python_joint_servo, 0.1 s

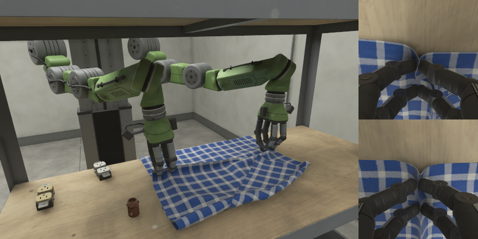R joints -26 50 28 26 142 124 -16, 631 100 984, 1 10 -99, -100 0 -1, 0, tips 19 -8 146, 18 6 147, -18 10 148, -18 -6 149. L joints 29 50 24 28 54 -131 -157, 623 467 972, 3 -11 -99, 100 4 3, 0, tips 18 6 145, 18 -9 146, -18 -5 147, -18 4 147. Torso joints 724. Camera 1174 -61 1298, -89 34 -30, 37 93 -4
right.servo_j([-0.460, 0.865, 0.485, 0.460, 2.472, 2.170, -0.280])
right.gripper.move(0.000)
right.move_thumb(0.019, -0.008, 0.146)
right.move_index(0.018, 0.006, 0.147)
right.move_middle(-0.018, 0.010, 0.148)
right.move_ring(-0.018, -0.006, 0.149)
left.servo_j([0.506, 0.881, 0.420, 0.496, 0.945, -2.289, -2.747])
left.gripper.move(0.000)
left.move_thumb(0.018, 0.006, 0.145)
left.move_index(0.018, -0.009, 0.146)
left.move_middle(-0.018, -0.005, 0.147)
left.move_ring(-0.018, 0.004, 0.147)
torso.move(0.724)

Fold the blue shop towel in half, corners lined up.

right.servo_j([-0.471, 0.714, 0.633, 0.546, 2.428, 2.231, -0.306])
right.move_thumb(0.019, 0.008, 0.139)
right.move_index(0.018, -0.017, 0.133)
right.move_middle(-0.018, -0.019, 0.132)
right.move_ring(-0.018, 0.023, 0.132)
left.servo_j([0.504, 0.690, 0.614, 0.609, 0.972, -2.353, -2.650])
left.move_thumb(0.018, -0.025, 0.123)
left.move_index(0.018, 0.033, 0.113)
left.move_middle(-0.018, 0.042, 0.107)
left.move_ring(-0.018, -0.039, 0.108)
